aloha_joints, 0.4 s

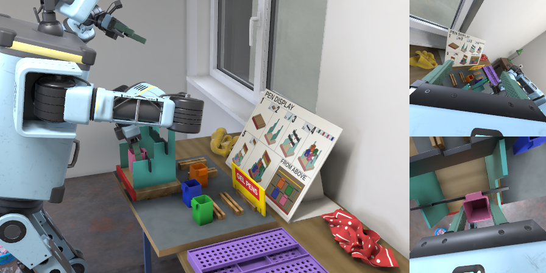R joints 97 14 -100 129 -117 92 116, 296 -17 159, 21 0 -98, 0 -100 0, 48. L joints 40 69 17 138 -82 60 33, 391 250 505, 65 -69 -31, -57 -72 40, 110. Torso joints 473. Base. Camera -66 -1401 804, 38 85 -38, 92 -40 1
[0.698, 1.209, 0.290, 2.413, -1.432, 1.041, 0.582, 1.00, 1.692, 0.248, -1.746, 2.251, -2.040, 1.605, 2.026, 0.44, 0.473, 0.000, 0.000, 0.000]

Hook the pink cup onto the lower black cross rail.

[0.698, 1.208, 0.290, 2.413, -1.431, 1.041, 0.582, 1.00, 1.659, 0.246, -1.782, 2.230, -2.092, 1.585, 2.022, 0.39, 0.473, 0.000, 0.000, 0.000]
